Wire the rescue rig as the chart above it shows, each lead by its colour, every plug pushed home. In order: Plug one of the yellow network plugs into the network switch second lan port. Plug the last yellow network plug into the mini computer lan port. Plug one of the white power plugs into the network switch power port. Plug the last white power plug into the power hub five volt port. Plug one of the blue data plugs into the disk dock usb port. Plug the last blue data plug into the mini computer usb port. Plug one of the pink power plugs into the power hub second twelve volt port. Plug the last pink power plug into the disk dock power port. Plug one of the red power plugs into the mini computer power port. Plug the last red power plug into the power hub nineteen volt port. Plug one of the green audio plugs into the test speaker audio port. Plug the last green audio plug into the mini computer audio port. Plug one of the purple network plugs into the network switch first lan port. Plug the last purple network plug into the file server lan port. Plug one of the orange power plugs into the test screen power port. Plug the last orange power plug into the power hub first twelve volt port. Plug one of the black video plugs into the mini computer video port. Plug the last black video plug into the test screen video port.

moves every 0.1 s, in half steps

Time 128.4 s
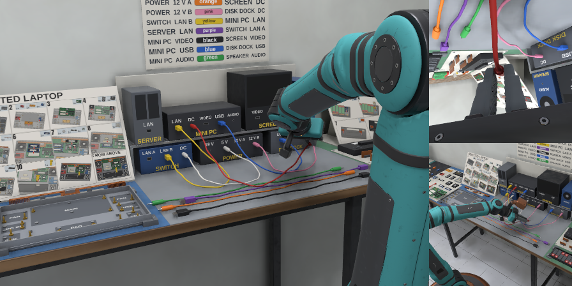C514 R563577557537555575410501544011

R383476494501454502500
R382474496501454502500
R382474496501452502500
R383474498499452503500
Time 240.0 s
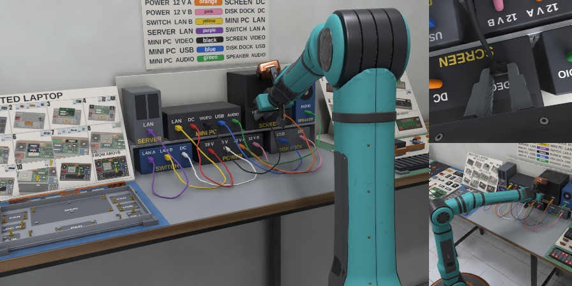C514 R534567608467555577408500461019

hold
R495496509
R494496511
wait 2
R497496503503502501500
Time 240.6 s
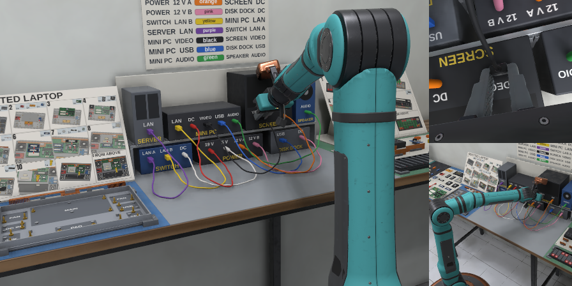C514 R534567608467556576408500460019

R500498496
R500498496500502500500
hold
R500496496
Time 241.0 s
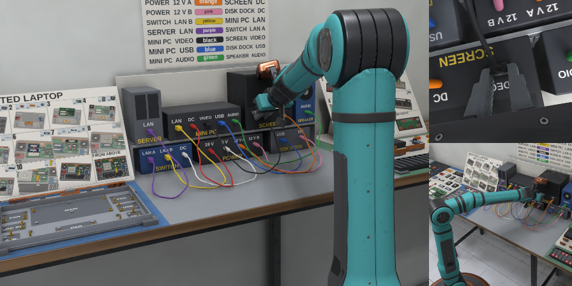C514 R534567608468556577408500461019

hold
hold
R500498496500500500510
R500498496500500500509
hold
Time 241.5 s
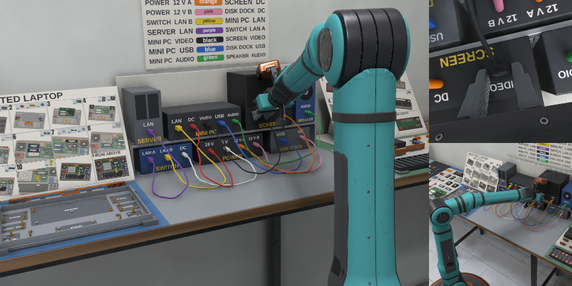C514 R534567608468556576408500461028

hold
R499496498
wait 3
R502488488
R507476475500500500532
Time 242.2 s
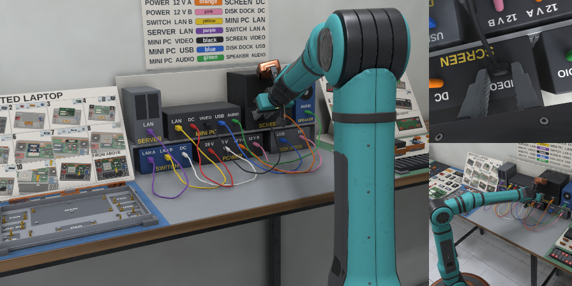C514 R534567607468556576408500461028

R513456452
R516446429497500499500
R510448403491500495500
R503462384484500493500
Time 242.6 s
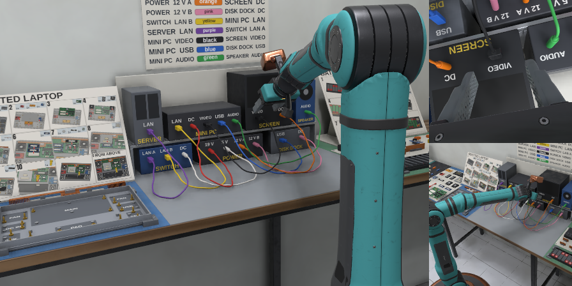C514 R537558594468558575408500461060

R494476375479500491500
R492482369479500491500
R491482367478500489500
R491484367477500490500
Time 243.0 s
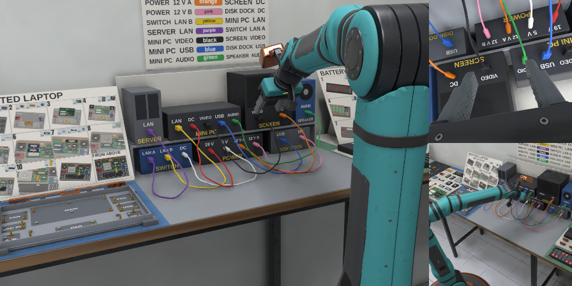C514 R536555571472569567408501461060

R491484372477500492500
R493486382480500493500
R495490407484500493500
R496492437489500494500
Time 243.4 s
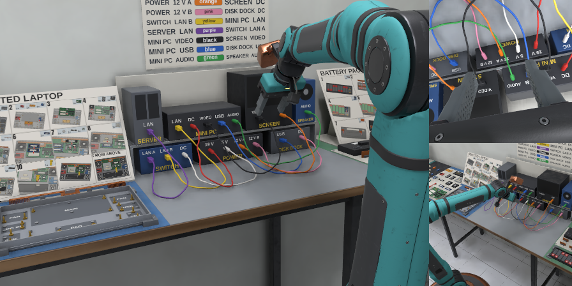C514 R535553552476577559408501461060

R498496468492500497500
R499496487
hold
hold
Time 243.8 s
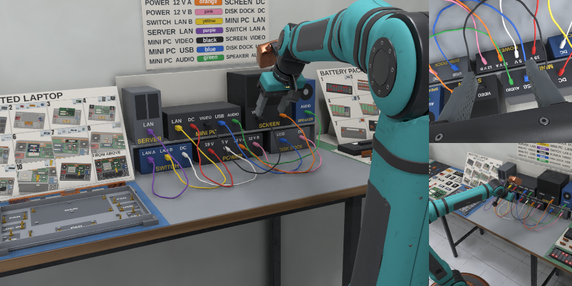C514 R534553549477579557408500461060

hold
hold
hold
hold
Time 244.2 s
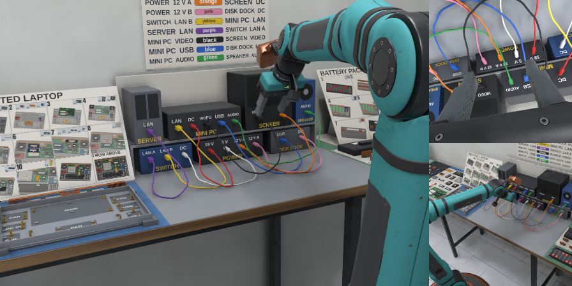C514 R534553549477579557408500461060

R501498497
hold
